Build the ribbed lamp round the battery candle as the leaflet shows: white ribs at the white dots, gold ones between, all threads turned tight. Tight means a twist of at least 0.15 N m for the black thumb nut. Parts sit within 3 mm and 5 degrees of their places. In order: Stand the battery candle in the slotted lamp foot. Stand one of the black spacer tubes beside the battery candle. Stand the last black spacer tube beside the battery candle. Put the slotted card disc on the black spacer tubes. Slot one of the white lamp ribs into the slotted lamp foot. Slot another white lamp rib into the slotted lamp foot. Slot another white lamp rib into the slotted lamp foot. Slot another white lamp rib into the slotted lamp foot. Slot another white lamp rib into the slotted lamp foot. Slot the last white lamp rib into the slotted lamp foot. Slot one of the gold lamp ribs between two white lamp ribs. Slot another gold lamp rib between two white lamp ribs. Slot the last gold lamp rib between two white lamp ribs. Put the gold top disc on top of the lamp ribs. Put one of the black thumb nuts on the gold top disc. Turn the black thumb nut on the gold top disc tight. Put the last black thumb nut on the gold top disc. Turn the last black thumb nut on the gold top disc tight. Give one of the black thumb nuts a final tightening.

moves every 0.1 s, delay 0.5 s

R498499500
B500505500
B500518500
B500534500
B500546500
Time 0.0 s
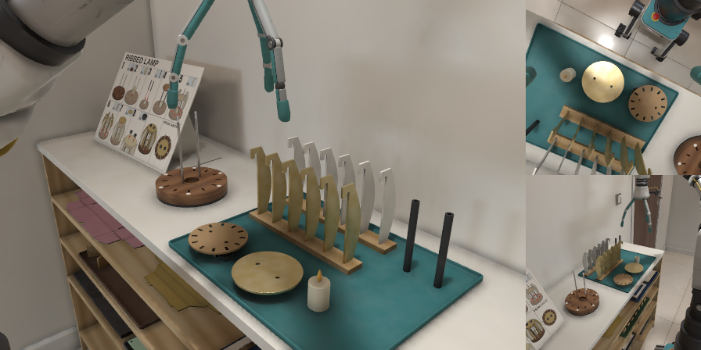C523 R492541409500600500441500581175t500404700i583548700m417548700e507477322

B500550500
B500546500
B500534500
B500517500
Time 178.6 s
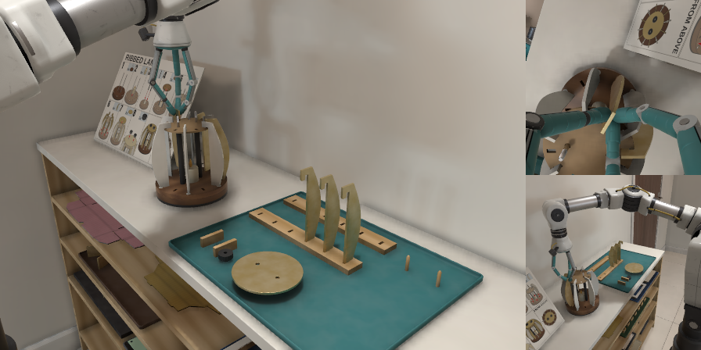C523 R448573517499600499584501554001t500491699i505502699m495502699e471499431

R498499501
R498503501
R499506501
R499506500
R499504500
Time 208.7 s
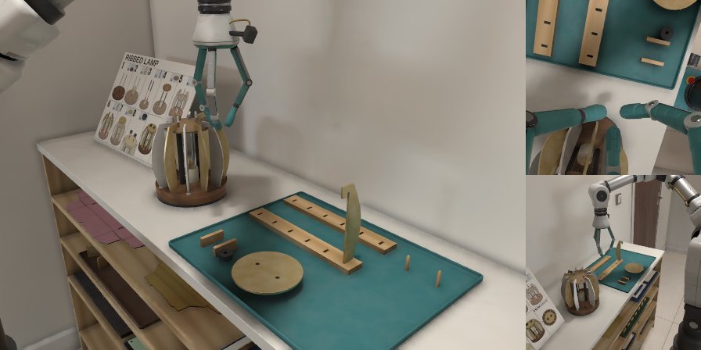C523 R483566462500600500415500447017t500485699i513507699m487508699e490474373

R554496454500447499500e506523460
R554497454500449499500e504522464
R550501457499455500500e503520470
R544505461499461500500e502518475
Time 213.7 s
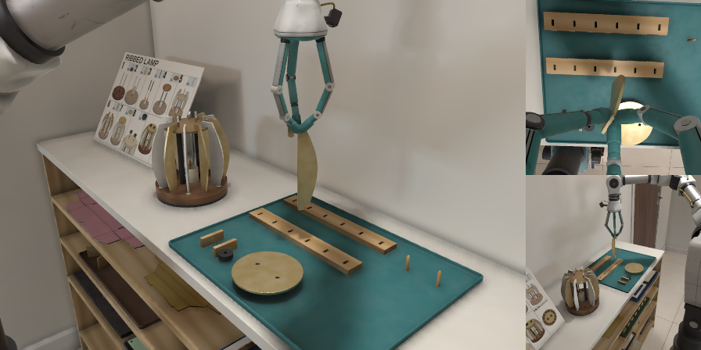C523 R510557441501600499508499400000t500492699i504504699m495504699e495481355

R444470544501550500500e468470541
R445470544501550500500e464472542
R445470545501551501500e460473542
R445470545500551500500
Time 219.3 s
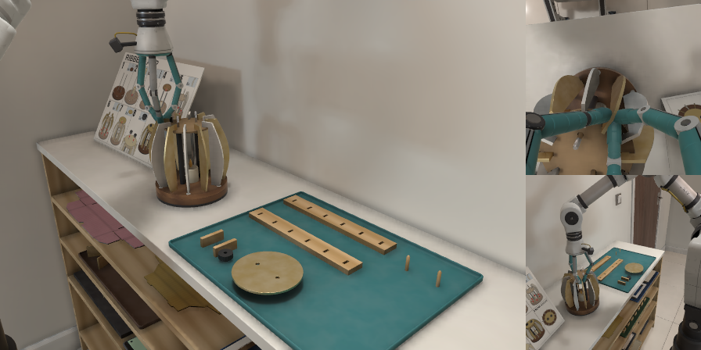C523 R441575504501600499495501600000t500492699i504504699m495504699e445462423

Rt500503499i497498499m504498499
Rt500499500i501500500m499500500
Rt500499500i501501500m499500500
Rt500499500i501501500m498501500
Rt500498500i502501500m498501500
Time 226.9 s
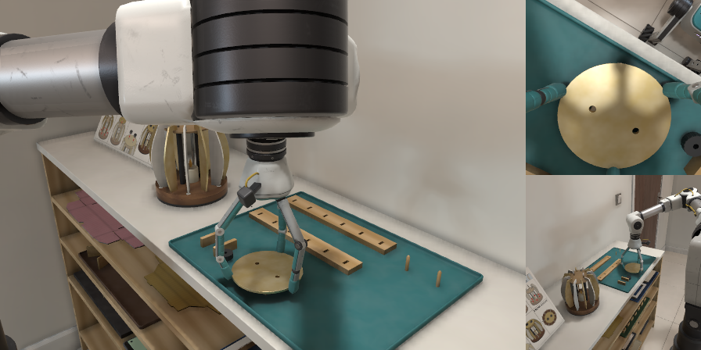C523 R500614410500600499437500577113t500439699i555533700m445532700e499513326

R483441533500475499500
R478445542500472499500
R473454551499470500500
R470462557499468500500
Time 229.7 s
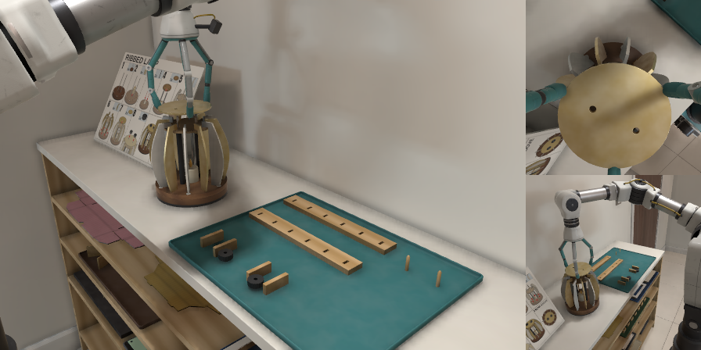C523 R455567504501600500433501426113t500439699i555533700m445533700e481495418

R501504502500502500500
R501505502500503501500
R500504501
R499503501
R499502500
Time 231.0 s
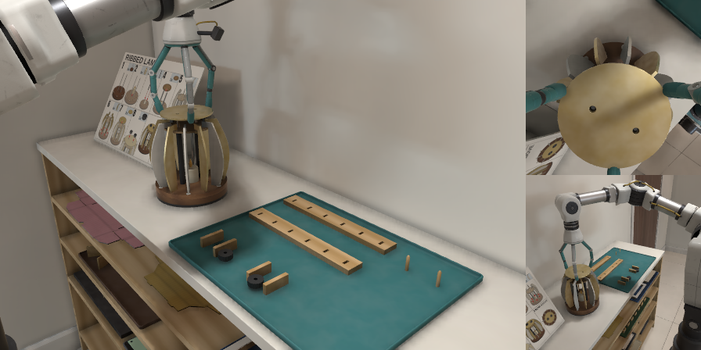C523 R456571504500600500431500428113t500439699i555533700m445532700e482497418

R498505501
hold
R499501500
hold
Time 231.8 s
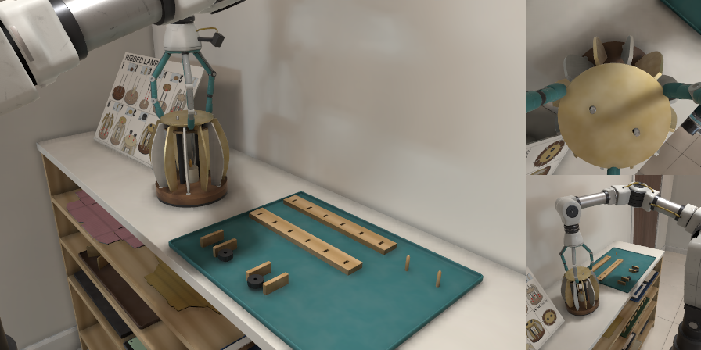C523 R456574504500600500431500428113t500439699i555533699m445532700e482498418

Rt500499500i501500500m499500500
Rt500499500i501501500m499501500
Rt500499500i501501500m499501500
Rt500498500i501501500m499501500
Rt500495500i503502500m496502500
Rt500492500i505502500m494502500
Rt500495500i504501500m496501500
Ri501499500m500499500
R498499500i500499500m502499500
R498494500
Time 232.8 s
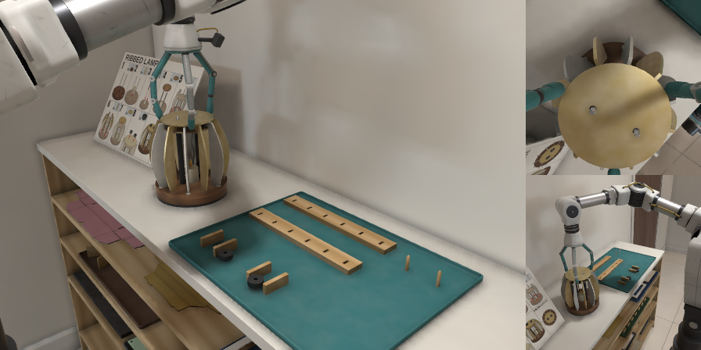C523 R456574504500600500431500428120t500435699i557535699m442534700e482498418

R498487500499500499500
R498482500
R498481500
R498486500
Rt500500501
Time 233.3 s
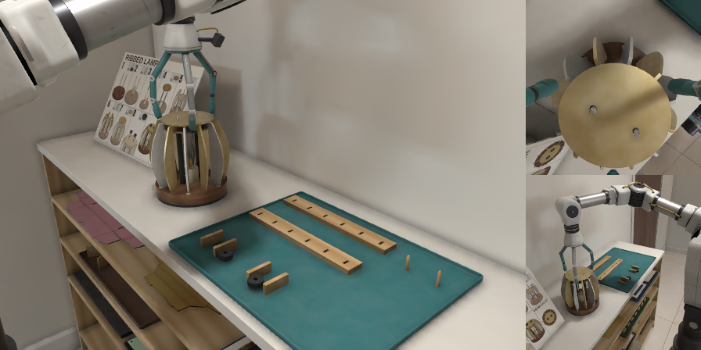C523 R456574504500600500431500428128t500429699i561535699m439535700e482498418

hold
hold
hold
R499491498i498499500m501499500
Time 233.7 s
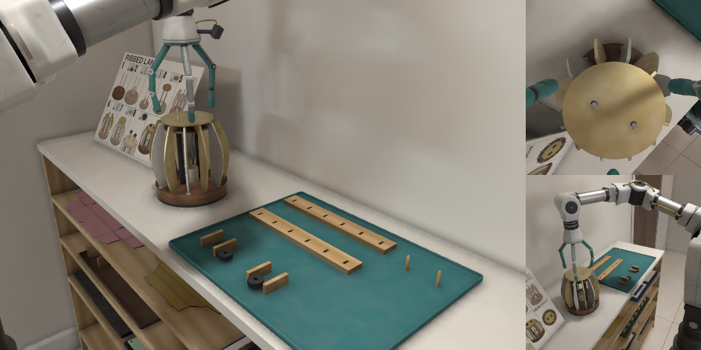C523 R456568504500600500431500428128t500429699i561535699m439535700e481495418

R501484494t500506500i494496500m506497500
R504484483500499500500t500511500i489494500m510494500
R508491470500498500500t500511500i489494500m510494500
R514503455500497500500t500511500i489494500m510494500
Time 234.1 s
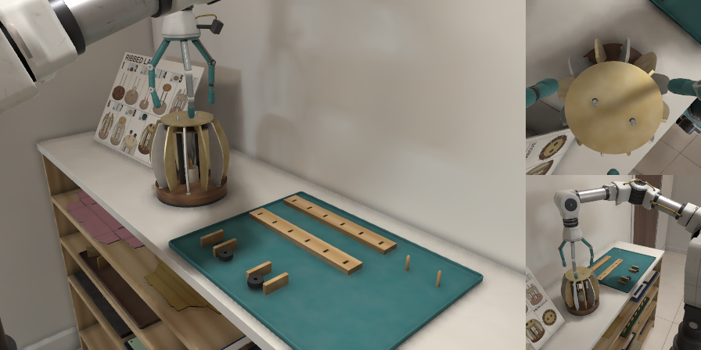C523 R456567504500600500431500428128t500429700i561535699m439535700e481495419

R518513444500496500500t500511500i489494500m511494500
R520520437500495500500t500511500i490494500m511494500e533507442
R520525435500495500500t500511500i490494500m511494500e530509440
R520526434499494500500t500512500i490494500m510494500
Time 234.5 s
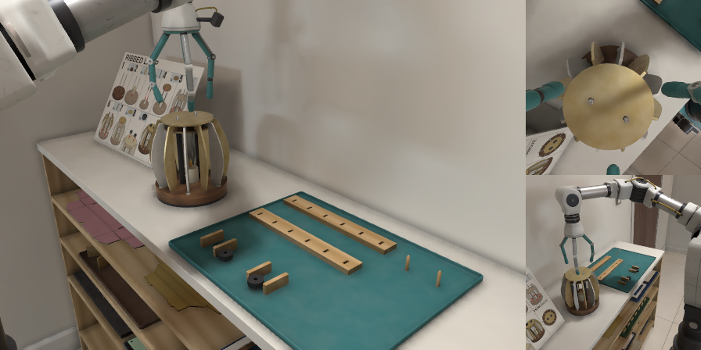C523 R457563499500600500432500427107t500439700i551530699m448530699e483493414

R520527434499494500500t500512500i490494500m510494500
R520527433499494500500t500512500i490494500m510494500
R520528433499494500500i496497500m505497500
R520528434499494500500t500511497i487492497m513493497
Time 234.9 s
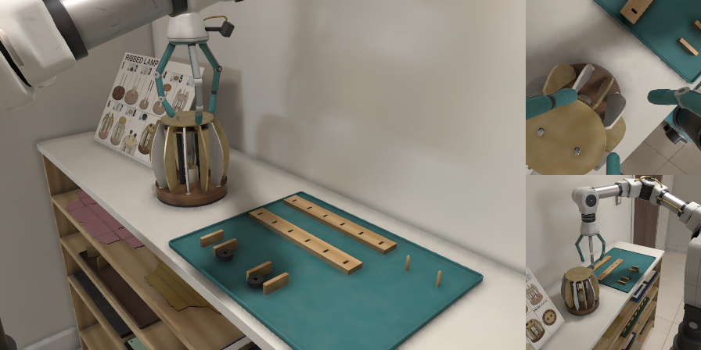C523 R464569479501600501436501423078t500453700i538522699m461522699e494494395

R520530436499494500500t500503500i498499500m502499500e507520433
R518536440499495500500t500506499i494497499m506496499
R516542447499495500500t500518495i480489493m520488493
R512547460499496500500t500503500i497498500m503498500
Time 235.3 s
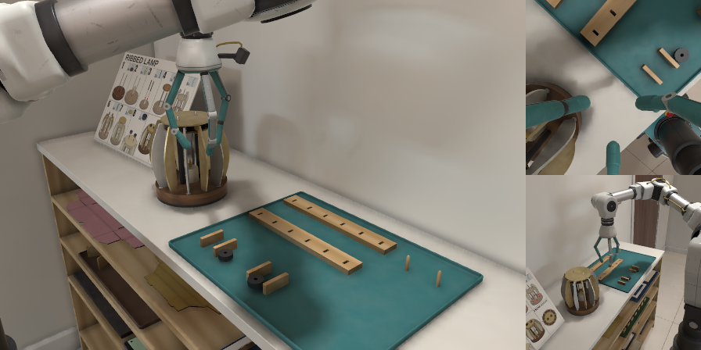C523 R472579456501600501441501419050t500468700i527515699m473515700e502500372

R507548473499496500500t500494502i507504503m493504503
R503542486i514508505
R500532494
R499518499
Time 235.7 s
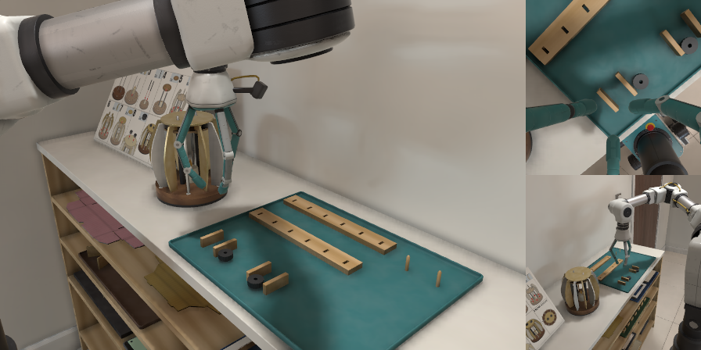C523 R479591435500600501447501415025t500480697i516509697m484509697e504507351

R499508500
hold
hold
hold
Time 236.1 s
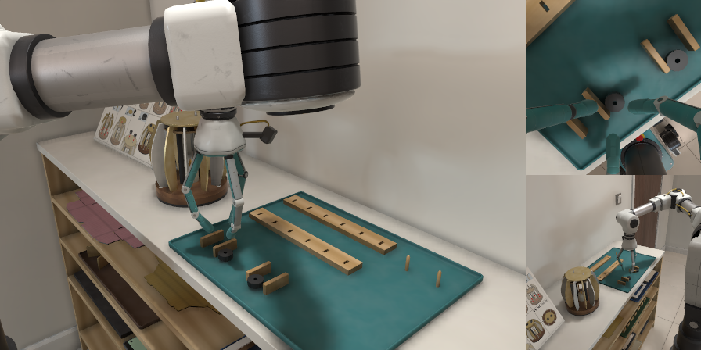C523 R481606428500600500450500414039t500474699i522513700m477513700e505515345

R498505499500501500500e500501495
R498512498500503500500e500504496
R498516497e500506497
R498516498
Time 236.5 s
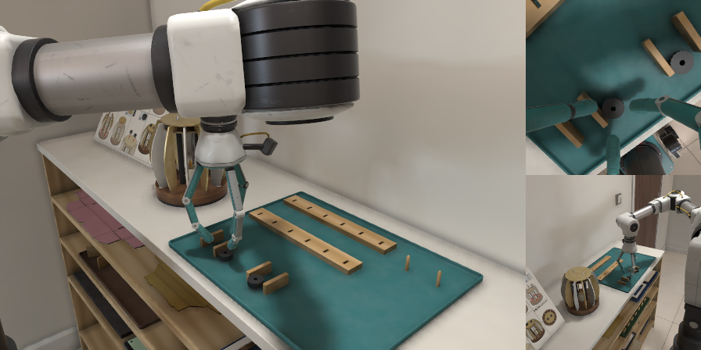C523 R481608428500600500450500414039t500474699i523513700m477513700e505516345

R498515499
R499512500
R499508501
hold
hold
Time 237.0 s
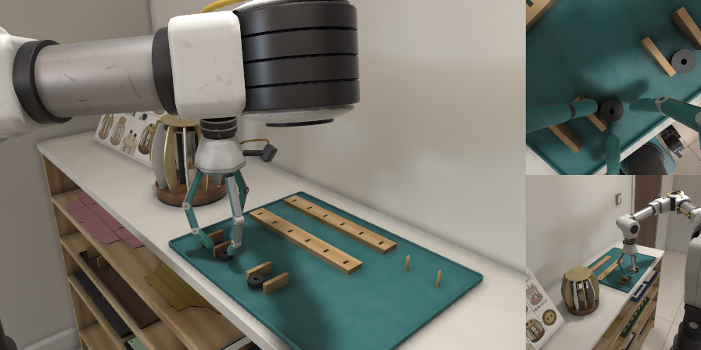C523 R481612427500600500448500415039t500474699i523513700m477513700e505517345

hold
Rt500503500i497499500m503498500
Rt500508500i493496500m505497500
Rt500510500i491495500m505497500
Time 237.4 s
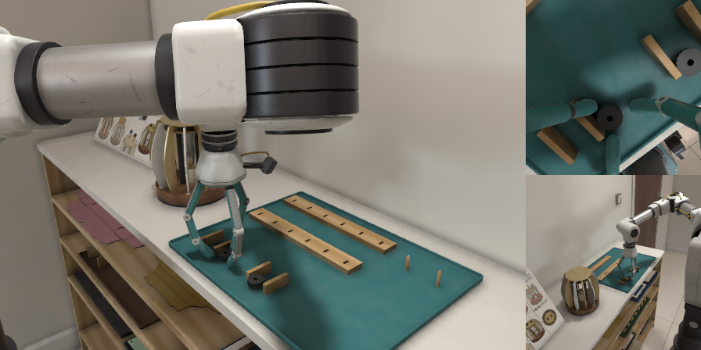C523 R481616427500600500447500415039t500474699i523513700m477513700e505519346

Rt500505500i496497500m505497500
Rm502499500
Rt500504499i494496498m508496498
R499497500t500507497i490495496m510495496
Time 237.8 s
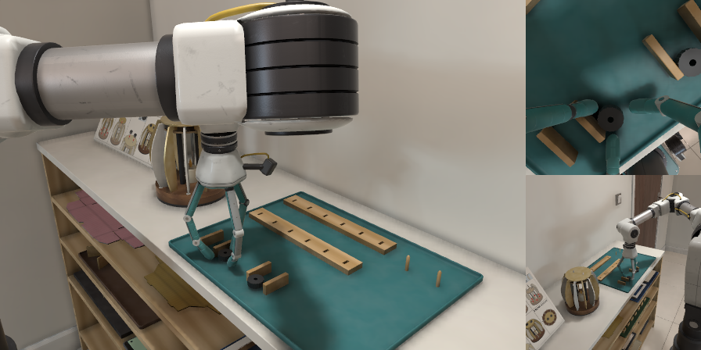C523 R481617427500600500447500415033t500477699i520512700m480511700e505519346

R499490500t500504499i494497498m506497498
R499480500t500504499i494497498m507496498
R498471501500499500500i493497498m507496497
R498466502500496500500t500505498
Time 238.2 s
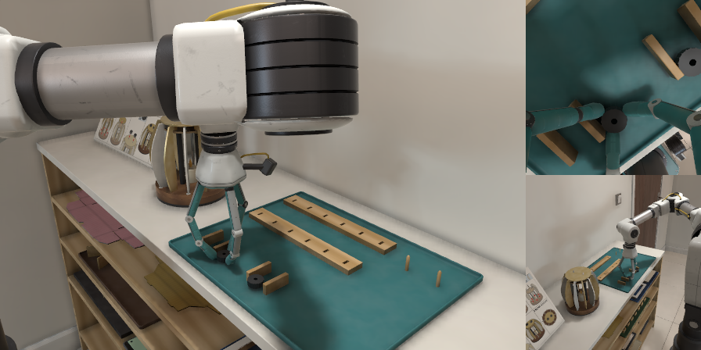C523 R481617427500600500447500415023t500482699i516509700m483509700e505519346

R497462504500489500500m508495497
R497459508500479500500
R494453516500467500500i492496498e498478509
R492448525500456500500t500505499
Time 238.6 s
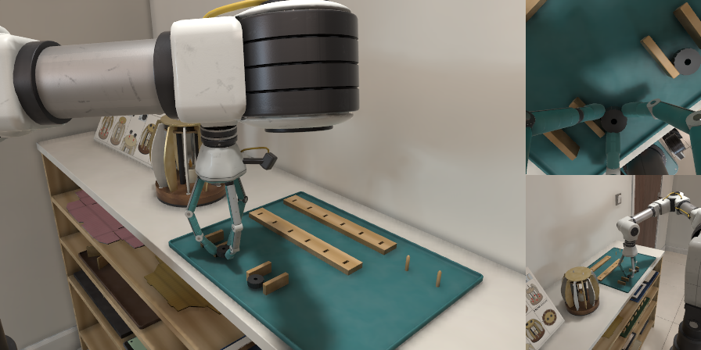C523 R481610427500600500448500415022t500483699i515508699m484509699e505517345

R489446536499447500500i492496497
R487449545500440500500t500506499i491496497m509495497
R485456552500436500500t500507498i490495497m510494497
R484463556500435499500m511494497e497487554
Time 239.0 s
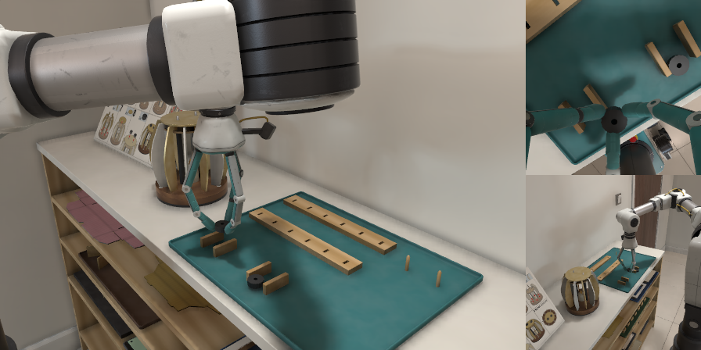C523 R481598430500600501467500406021t500484698i515508699m484509699e504512345

R482470558500435499500e494489558
R482474559500434499500
R482478561500434500500
R482481561500434500500
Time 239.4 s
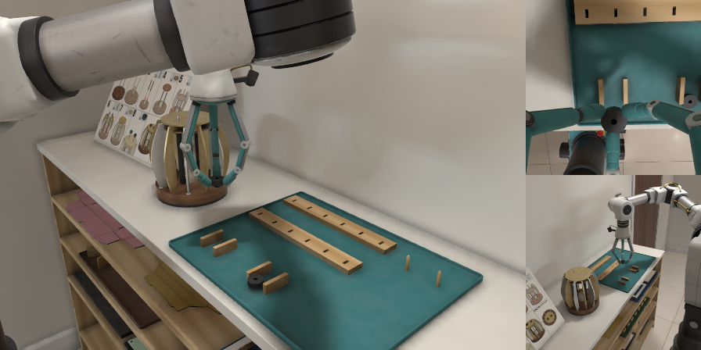C523 R477581444500600500533500405021t500484699i514508699m484509699e504504359

R482483563501434500500
R481483564501435500500
R481483565501437500500e474500559
R481484565501440499500e469498559
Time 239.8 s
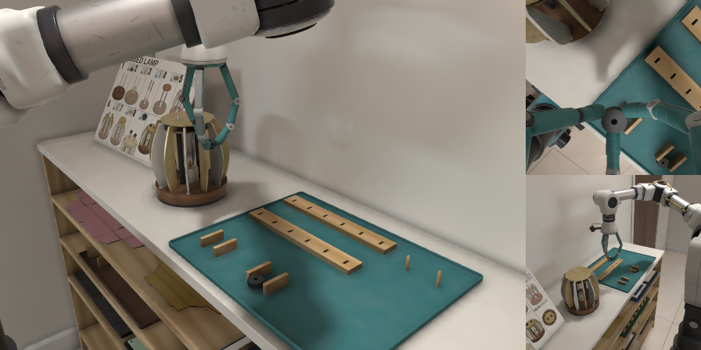C523 R471571466500600499593500464021t500484699i514508699m484509699e501501381

R482485560501447499500e468498553
R484488552501456499500
R487493541501467500500
R491498530501477500500
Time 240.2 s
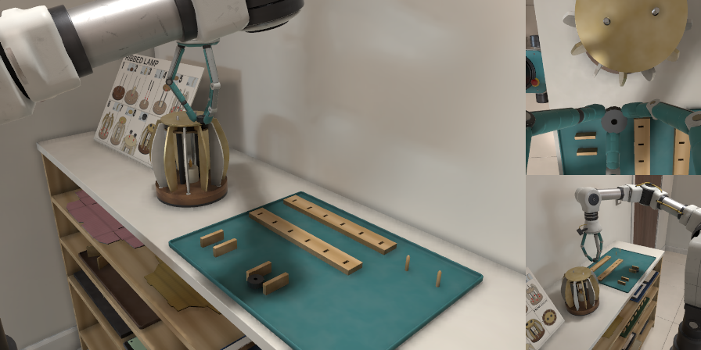C523 R466566485499600499595501530021t500484699i514508699m484509699e494502402

R494506517501487499500
R497512508501494499500
R498511502
hold
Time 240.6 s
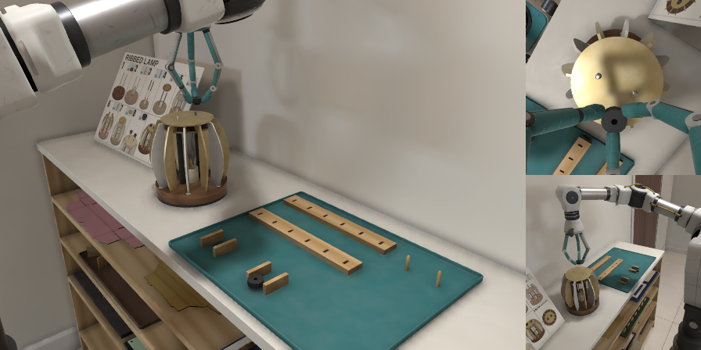C523 R461562504499600499565501576021t500484699i514508699m484509699e483502419

hold
R498500500
hold
hold
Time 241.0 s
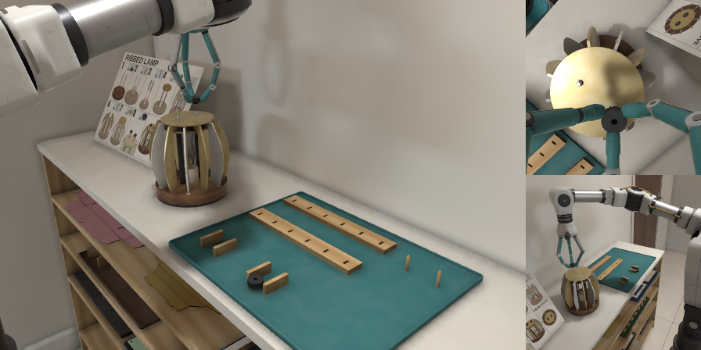C523 R460565509500600500556500583021t500484699i514508699m484509699e481503423

R498500500
R497502499
R497504499
R497506499
R498507500
R498507500
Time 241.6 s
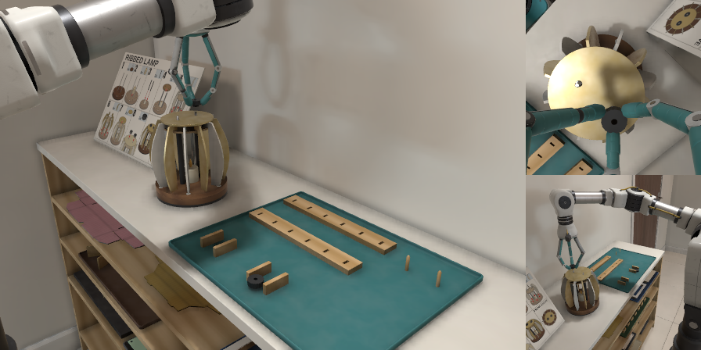C523 R460566509500600500556500583021t500484699i514508699m484509699e481504422

R498506500
R498505500
hold
hold
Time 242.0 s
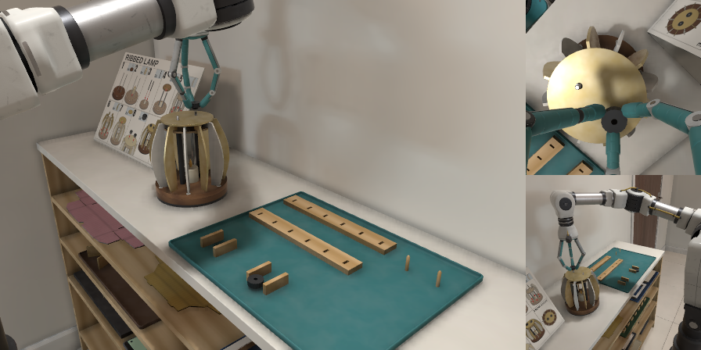C523 R459568508500600500556500583021t500484699i514508699m484509699e481505422

hold
R498499500500513500500
R498499501500529500500t500510497i485493494m516491494
R498499501500547500500t500511497i483492493m517489493
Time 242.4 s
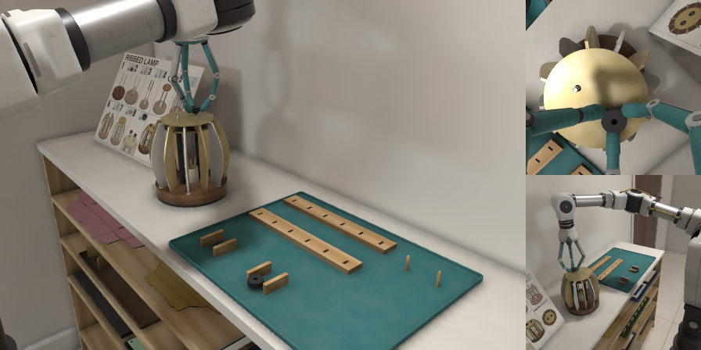C523 R459570508500600500556500583021t500484699i514508699m484509700e482506422

R498499501500560500500i482492493m517489493
R499499501500568500500
R499499501500572500500
R499499501500573500500i482493493e498493499
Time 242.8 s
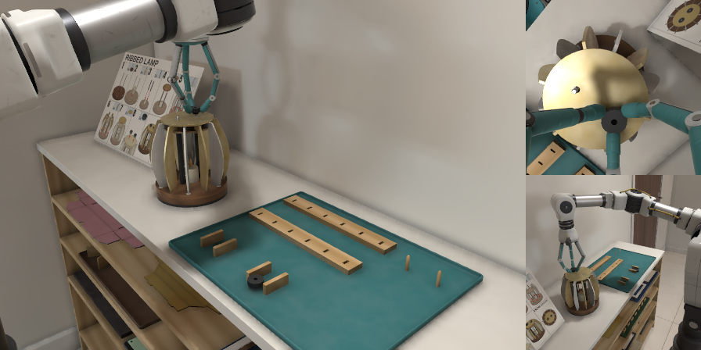C523 R459570508500600500567500575021t500484699i514508699m484509700e482506422

R499499501500573500500
R499499501501573500500
R499499501501573500500
R500499500501573500500
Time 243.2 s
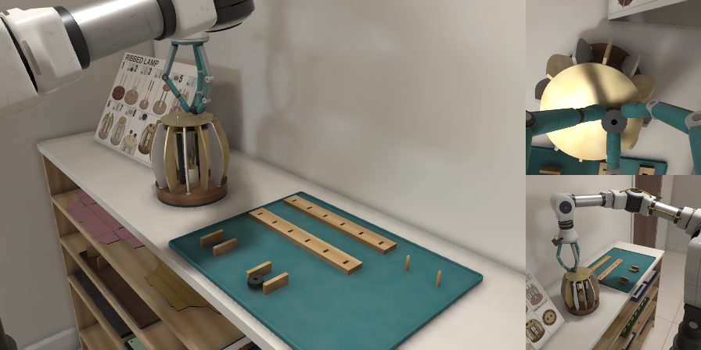C523 R459570509500600500600500509020t500485699i514507699m484509699e481504423

R500499500500573501500
R500499500500573501500
R499499500500573500500e497491499
R499499499500572500500
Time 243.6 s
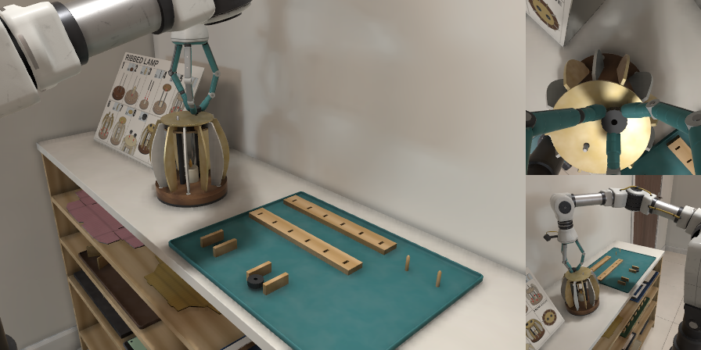C523 R460570509500600500572500430020t500485699i514508699m484509699e481502422

R499499499500572500500
R499499499500573501500i482494493m517488493
R498499499500573500500
R498499499500573500500
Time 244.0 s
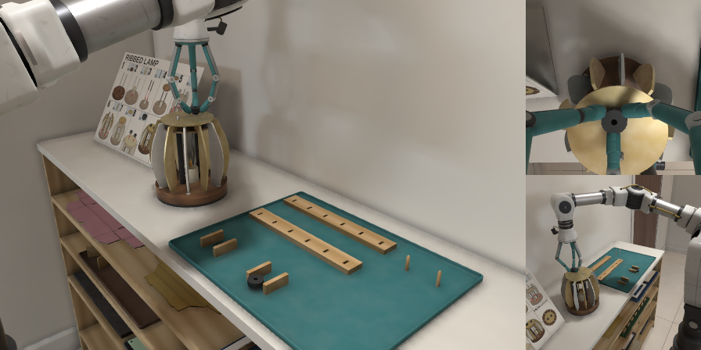C523 R460570509500600500494500400020t500485699i514508699m484509699e480500422

R498499499500573500500
R498499499500573501500
R497499499500573501500e495489500
R497499500500573501500
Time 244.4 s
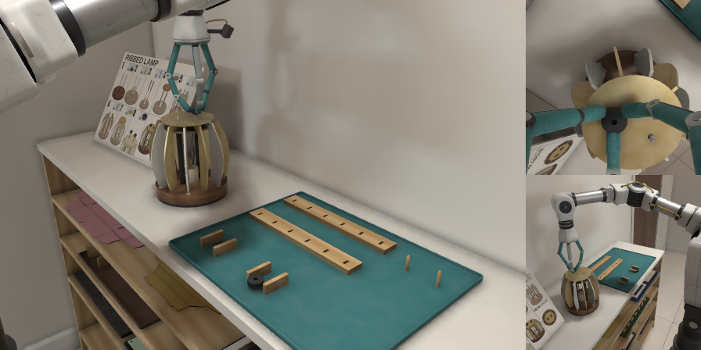C523 R460570509500600500421500439020t500485699i514508699m484509699e479496421

R497499500500571500500
R497499500500563500500
R498499500500550500500
R498499500500532500500
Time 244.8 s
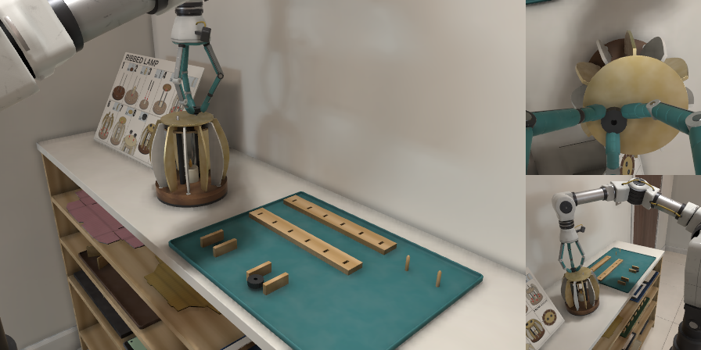C523 R460570508500600500402500520020t500485699i513508699m484508699e478493420

hold
hold
hold
hold
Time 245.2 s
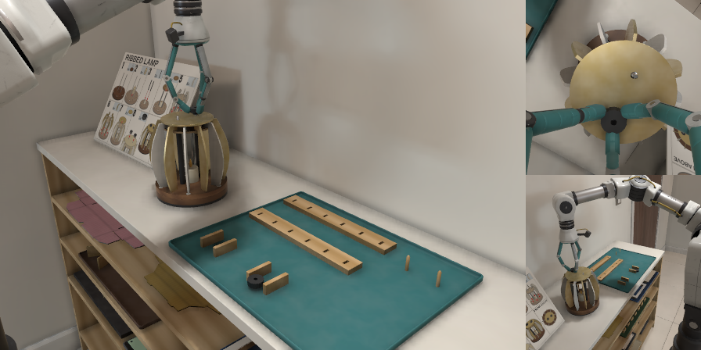C523 R460570508500600500443500582020t500485699i513508699m484508699e476489420

R499499500500499501500t500508497i487495495m513492495
R499499500499496501500t500503499i496498499m505497499
R499499501499489500500t500499500i501500500m499500500
R498499501500481500500t500499500i501500500m499500500
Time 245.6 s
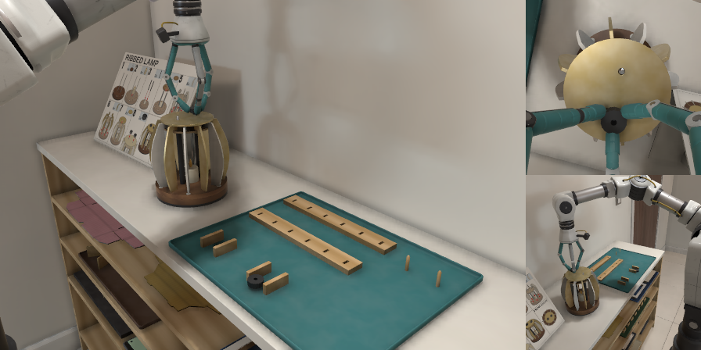C523 R459570508500600500454500589020t500485699i513508699m484508699e476488420

R498499501500467500500t500498500i501501500m498501500
R499499501500454500500t500498500i502501500
R499499502500442500500t500497500i503502500m497503500
R499499502500436500500
R499499501501433500500t500497500i503501500m499501500
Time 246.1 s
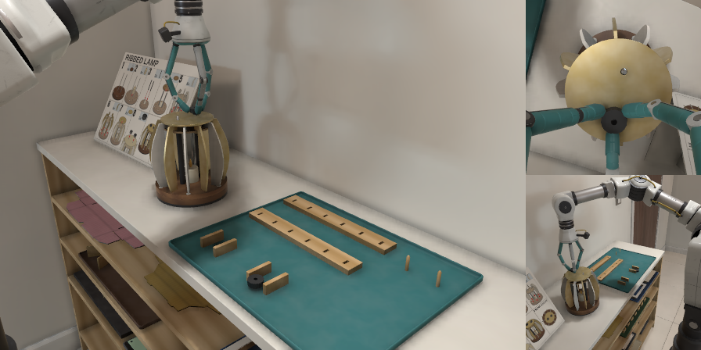C523 R459570508500600500445500583024t500482699i515509699m482508700e476489421

R499500500501432500500i502501500
R499499500501431499500i502501500
R498499500500431499500
R498499500500431499500m501501500
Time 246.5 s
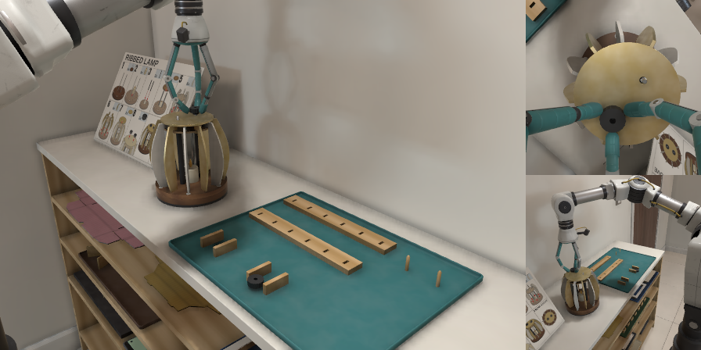C523 R460570509499600500407499536030t500479699i517510699m479511700e477493421

R498500500500431500500e501506502
R498500500500431500500
R498499500500431500500
R498499500501431500500
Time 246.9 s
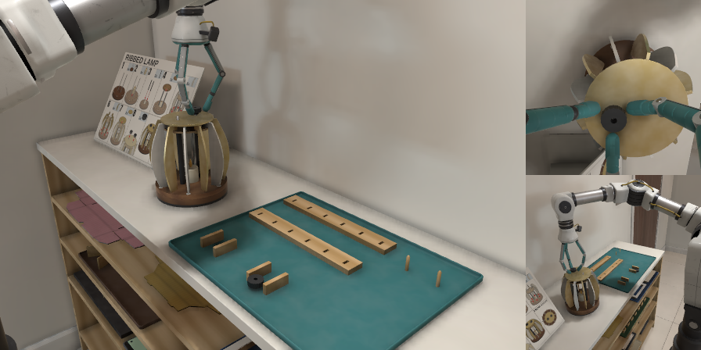C523 R460570509499600500409499458033t500477699i520512699m479511700e479496421

R498499500501431500500
R499499500501431500500
R499499500500431499500
R499499501500431499500
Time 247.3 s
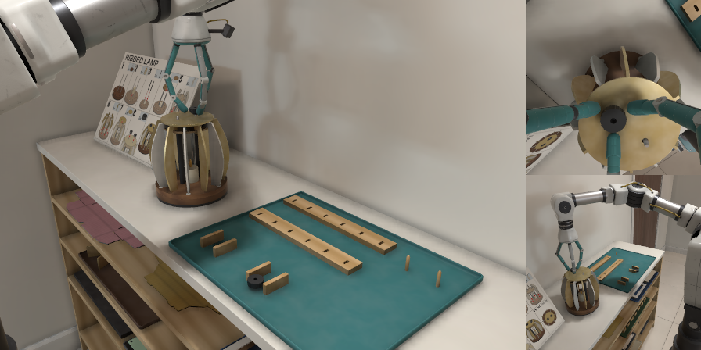C523 R460570509499600499469499405033t500477699i520512699m480512700e480498422

R498499500500431500500
R498499500500431500500
R498499500500431500500
R499499500501431500500
